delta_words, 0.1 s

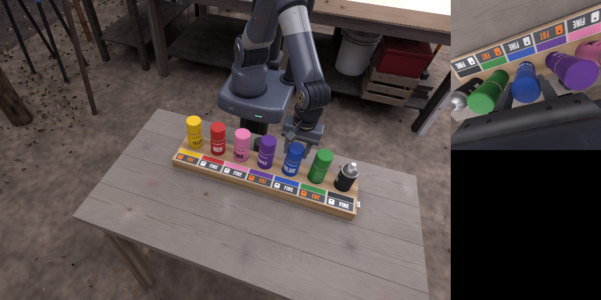R 234 678 590, 0 100 0, -93 0 36, 51. Base. Camera 820, 1 75 66, 100 -2 0

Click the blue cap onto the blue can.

R down 14 away 1 tipaway 0 close 11 B500500500
